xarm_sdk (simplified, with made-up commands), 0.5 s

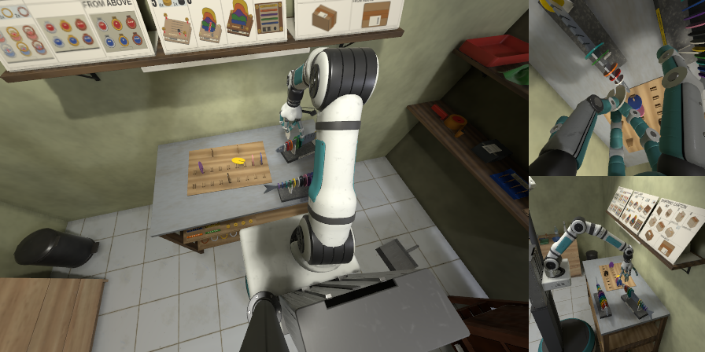R 628 -112 246, 0 3 -100, -16 99 3, 2, tips 0 -8 146, 90 -29 145, 6 7 148, -6 7 147, -89 -29 145. Base. Head -14 59. Camera 9 170 897, 50 -12 -86, -24 -97 0
arm.set_servo_cartesian([628.2, -111.7, 245.7, 178.5, 0.0, -171.0])
arm.set_gripper_position(8)
arm.move_thumb(0.0, -7.9, 146.1)
arm.move_index(89.6, -29.4, 144.6)
arm.move_middle(6.0, 6.9, 147.8)
arm.move_ring(-6.4, 6.8, 147.3)
arm.move_little(-88.8, -29.0, 145.1)
base.move(0.0, 0.0, 0.0)
head.move(-13.9, 59.2)

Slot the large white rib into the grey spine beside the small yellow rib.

arm.set_servo_cartesian([636.3, -235.4, 240.6, 178.3, 0.0, -168.4])
arm.set_gripper_position(0)
arm.move_thumb(0.0, -1.2, 142.5)
arm.move_index(89.2, -29.4, 144.7)
arm.move_middle(-0.2, 0.6, 142.8)
arm.move_ring(0.2, 0.6, 142.9)
arm.move_little(-88.9, -29.1, 145.0)
base.move(-0.1, 0.2, 0.0)
